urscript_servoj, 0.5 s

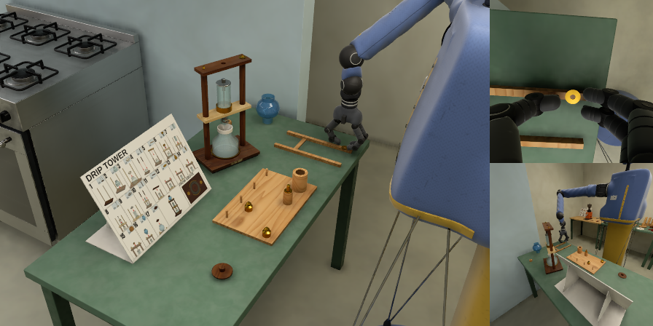R joints 93 76 -132 119 -55 -18 -50, 464 -518 25, -1 0 -100, -100 5 1, 31, tips 0 -27 159, 15 26 160, -15 26 160. Torso joints 744. Base. Camera 11 1191 1136, 38 -73 -57, -89 -46 0
servoj([1.6231, 1.3328, -2.3109, 2.0853, -0.9515, -0.3115, -0.8675])
rq_move(203)
set_thumb([0.000, -0.027, 0.159])
set_index([0.015, 0.026, 0.160])
set_middle([-0.015, 0.026, 0.160])
set_torso([0.744])
set_base([0.000, 0.000, 0.0000])

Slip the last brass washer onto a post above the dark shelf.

servoj([1.5941, 1.3342, -2.2872, 2.0792, -0.9473, -0.3144, -0.8751])
set_torso([0.745])
set_base([0.000, 0.000, 0.0001])
